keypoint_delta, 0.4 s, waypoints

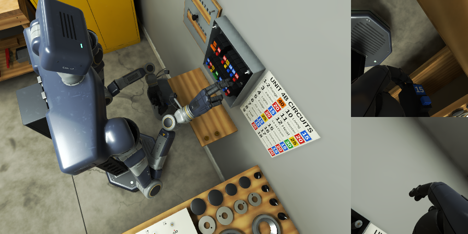R 201 638 376, 94 2 33, 1 -100 3, 96, tips 15 -13 123, 23 106 124, 6 107 125, -10 40 66, -22 39 60. L -44 1056 511, 35 2 -94, 2 -100 -2, 69, tips 15 -6 125, 24 -90 125, 6 -90 125, -10 -43 56, -22 -42 51. Base. Camera 1989, 3 92 39, 100 -3 0

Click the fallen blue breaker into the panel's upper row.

R500500500t500500500i500500500m500500500r500500500l500500500 L574449522455556480496518512t502468495i499517499m500517498r500501500l501501500 B500500500
